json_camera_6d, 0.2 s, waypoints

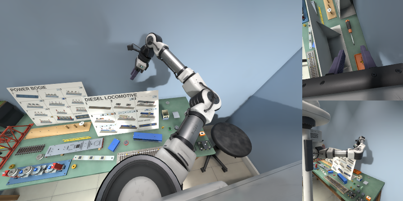R -113 -153 615, -57 58 58, -6 -74 68, 39. Base. Camera 675, 0 -68 -73
{"arm": {"position": [-0.113, -0.153, 0.615], "rotation": [-0.821, -0.350, -0.451, -0.057, -0.735, 0.675], "gripper": 0.039}, "base": [0.000, 0.000, 0.000]}

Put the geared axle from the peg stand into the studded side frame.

{"arm": {"position": [-0.194, -0.129, 0.589], "rotation": [-0.893, -0.250, -0.374, -0.073, -0.739, 0.670], "gripper": 0.039}, "base": [0.000, 0.000, 0.000]}
